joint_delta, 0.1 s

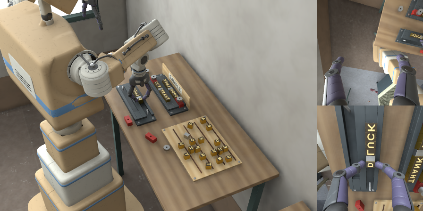R joints 97 -10 -132 86 -47 9 -156, 351 -55 28, 0 0 -100, 96 -28 0, 23, tips 0 -20 145, 0 19 146. L joints 136 40 -123 117 -74 29 -109, 347 300 275, 0 0 -100, 0 -100 0, 126, tips 0 75 146, 0 -74 147. Torso joints 543. Base. Camera -433 -1168 1239, 46 57 -68, 78 -63 0

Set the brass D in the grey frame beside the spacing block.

R508505505508496503505501t500500500i500500500 B500500500
